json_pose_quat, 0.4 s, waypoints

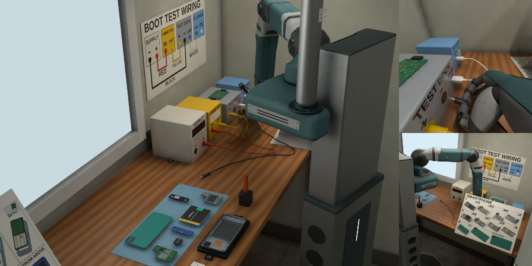R 577 -289 841, 62 24 -75, 19 -97 -16, 1, tips 17 34 106, 21 55 108, 6 45 63. Base. Camera -763 1199 1755, 66 -61 -45, -69 -72 -4
{"arm": {"position": [0.577, -0.289, 0.841], "rotation": [0.107, -0.932, -0.061, -0.340], "gripper": 0.001, "thumb": [0.017, 0.034, 0.106], "index": [0.021, 0.055, 0.108], "middle": [0.006, 0.045, 0.063]}, "base": [0.000, 0.000, 0.000]}

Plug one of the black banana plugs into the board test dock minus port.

{"arm": {"position": [0.583, -0.286, 0.841], "rotation": [0.122, -0.935, -0.052, -0.328], "gripper": 0.000, "thumb": [0.019, 0.042, 0.102], "index": [0.021, 0.045, 0.103]}}
